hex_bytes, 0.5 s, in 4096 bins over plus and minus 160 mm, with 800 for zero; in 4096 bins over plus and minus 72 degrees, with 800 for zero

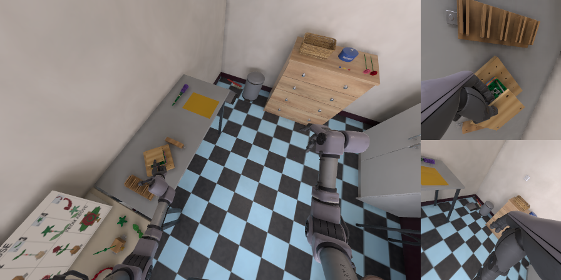R 476 629 312, 0 100 0, 13 0 99, 96, tips 15 -12 123, 26 105 124, 5 106 125, -16 106 122, -40 102 103. L -344 850 263, -33 11 94, 5 -99 14, 0, tips 15 -40 124, 21 -55 125, 5 -53 125, -12 -42 56, -28 -39 51. Base. Camera 1748, 0 90 44, 100 0 0

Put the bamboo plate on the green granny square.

8008008008008008000008008008008008008008008008008008008008008008007EB76D80B800800800FFF800800800800800800800800800800800800800800800800800800
